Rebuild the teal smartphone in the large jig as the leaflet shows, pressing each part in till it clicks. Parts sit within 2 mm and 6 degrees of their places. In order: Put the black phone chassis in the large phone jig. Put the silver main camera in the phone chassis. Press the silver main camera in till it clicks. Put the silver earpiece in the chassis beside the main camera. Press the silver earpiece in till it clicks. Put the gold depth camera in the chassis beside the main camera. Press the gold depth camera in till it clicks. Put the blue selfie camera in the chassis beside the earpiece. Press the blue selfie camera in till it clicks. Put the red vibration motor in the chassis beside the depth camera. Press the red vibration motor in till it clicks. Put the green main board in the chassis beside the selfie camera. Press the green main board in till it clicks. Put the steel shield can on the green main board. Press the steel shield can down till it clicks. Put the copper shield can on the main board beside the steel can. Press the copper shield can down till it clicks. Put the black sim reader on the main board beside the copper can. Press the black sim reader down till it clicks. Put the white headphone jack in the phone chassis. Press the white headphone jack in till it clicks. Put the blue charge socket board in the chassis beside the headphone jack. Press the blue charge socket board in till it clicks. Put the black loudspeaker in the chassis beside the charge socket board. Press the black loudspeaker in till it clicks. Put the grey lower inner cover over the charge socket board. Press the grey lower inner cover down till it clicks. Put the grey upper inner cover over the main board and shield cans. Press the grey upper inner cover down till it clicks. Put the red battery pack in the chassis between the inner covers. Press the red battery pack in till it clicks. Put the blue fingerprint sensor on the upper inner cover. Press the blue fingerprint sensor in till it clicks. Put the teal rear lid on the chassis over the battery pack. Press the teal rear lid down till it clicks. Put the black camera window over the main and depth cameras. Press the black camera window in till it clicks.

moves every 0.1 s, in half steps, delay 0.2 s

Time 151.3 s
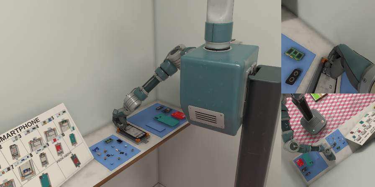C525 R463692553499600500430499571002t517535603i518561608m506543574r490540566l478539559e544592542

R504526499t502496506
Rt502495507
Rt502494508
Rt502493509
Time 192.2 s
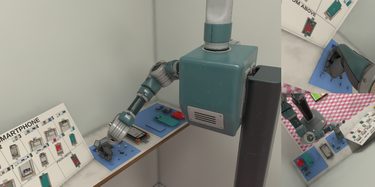C525 R450695494499600499430500572000t517535607i519555608m507543574r490540566l478539559e521603523

Rm500500497r500500497
Rm500500497r500500497l501500498
Rt500504498m500500497r500500497l500500498
hold
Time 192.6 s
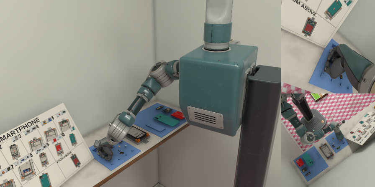C525 R450695494499600499430500572000t518535606i519555609m507544570r490540562l479540556e521603523

Rm500500497r500501497l500500498
R500496498
R500488498m500501498l500501498
R503474505
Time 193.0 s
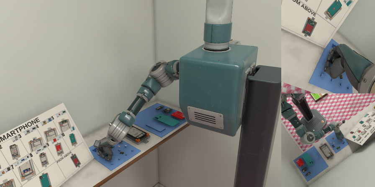C525 R450695494499600499430500572000t518535606i519555609m507544566r490541559l479540554e521603523

R508460515m500501499r500501499e508470524
R518460541e521464536
R529472572e541464549
R538488593500500498500e556472554
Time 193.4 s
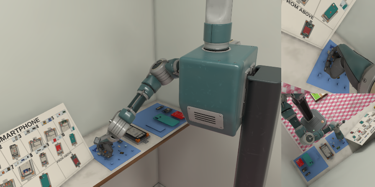C525 R450689496499600499430500571000t517535606i519555609m507545565r490541558l478541552e523598528

R539494599e559476550
R539498599e560478544
R539498597e562478541
R541500598e561478536
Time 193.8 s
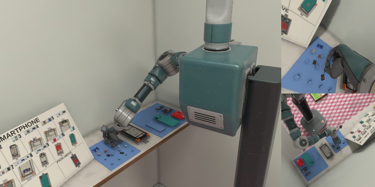C525 R457687515500600499430500571000t517535606i519555609m507545564r490542557l478541552e535593538

R539498599e558480532
R536502593e551484524
R531506582e540492517
R525510559e529496511
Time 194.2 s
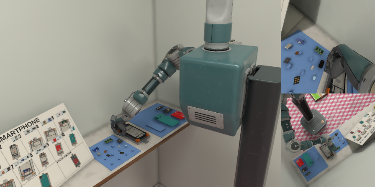C525 R465687535500600499430500571000t517535606i519555609m507545564r490542557l478541552e546589544

R516514537
R507514517
R503508505
hold
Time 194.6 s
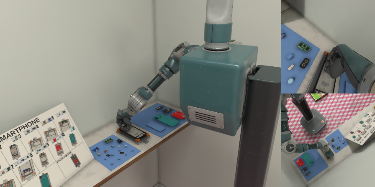C525 R470689547500600499430500571000t517535606i519555609m507545564r490542557l478541552e550589545

hold
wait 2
R500502498
R500506498
hold
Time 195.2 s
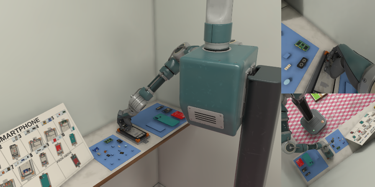C525 R470690547500600499430500571000t517535606i519555609m507545564r490542557l478541552e550590545

hold
hold
R499500496
R499498496
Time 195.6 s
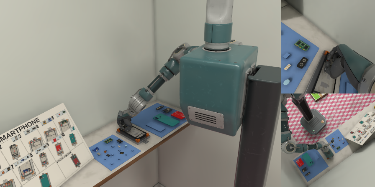C525 R470691547500600499430500571000t517535606i519555608m507545564r490542557l478541552e550590545

hold
hold
hold
Rt501503499i500497498
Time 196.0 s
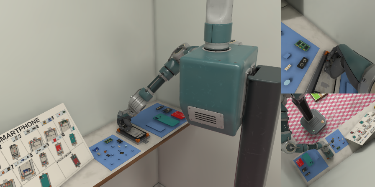C525 R470691547500600499430500571000t517535606i519555609m507545564r490542557l478541552e550590545

Rt500501499i500499499
Rt500499500i500501500
Rt500498500i500502500
Rt500497500i500503500
Rt500497500i499505500m500499504r500500502l500499502
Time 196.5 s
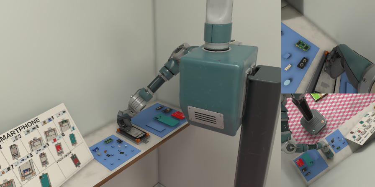C525 R470691547500600499430500571000t518535606i519555608m507545564r490542557l478541552e550590545

Rt500499500m500500506r500500504l500499504
Rt500501500m500500506r500499503l500499503
Rt500501500m500500505
Rr500500502l501500502
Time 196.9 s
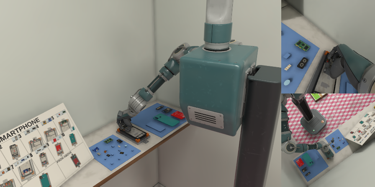C525 R470691547500600499430500571005t517532606i518560608m507544569r490542560l478540555e550590545

R500496498r500500503
R500492498r500500502
R500486498m500500501r500500502l500500502
Ri500500499r500500502
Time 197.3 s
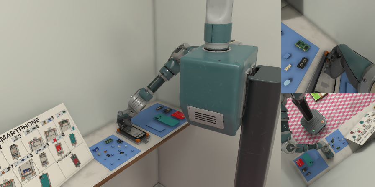C525 R470690547500600499430500571004t517533606i518561608m507544573r490541563l479540557e550590545

hold
Rr500499501l500500501
Rr500499501
Rm500500501
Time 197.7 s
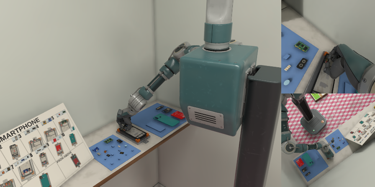C525 R470689547500600499430500571004t517533606i518561608m507544574r490540566l478539559e550589545

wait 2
R489502508t500494501i499506500
R476506520t500491501i499509500
R476506520
R486506512t500496499
R495506503
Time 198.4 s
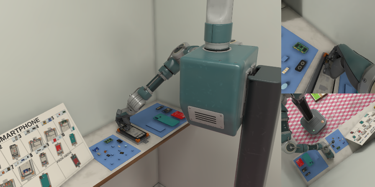C525 R467690550500600499430500571014t517526607i517568608m507544574r490540566l478539559e548590544

R500508498
R505516495e495508495
R507524495e493516493
R507528495t500499502e495516493
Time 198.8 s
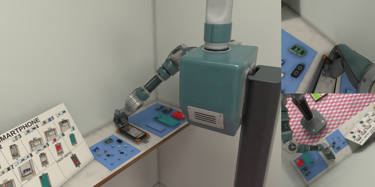C525 R465691551500600499430500571018t517524605i517570608m507544574r490540566l478539559e547591544

R507530495e497518493
R507530495e497514495
hold
Rt500497504i499500502
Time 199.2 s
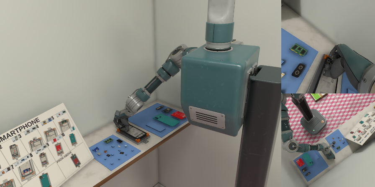C525 R466692551499600499430500572016t517526603i517570606m507544574r490540566l478539559e546591543

Rt501497505
Rt501496505i500500503
R509518497t501498504i500500502
R509498497t501504502i501495500m500500498r500501498l501500499
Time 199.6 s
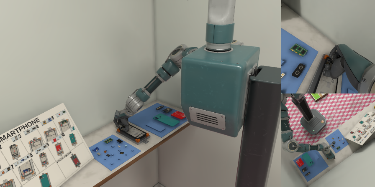C525 R465692550499600499430500572016t516526603i517570606m507544574r490540566l478539559e546591543

R500482486t501509500i501490497m500500497r500500497l501500497
R483472469t500498502i499501501m499500500r500500501l500499500
R459472441
R440484419i499506502m500500502l500500502e442504472
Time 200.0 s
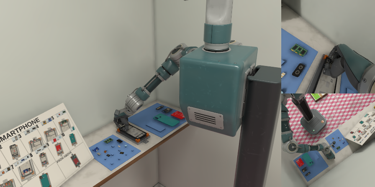C525 R464690549500600499430501571008t517531605i518564606m506544572r490540564l479539558e546590544

R435500414e429514462
R439514425e436522459
R458522447e451528464
R477526468502500502500e470526473
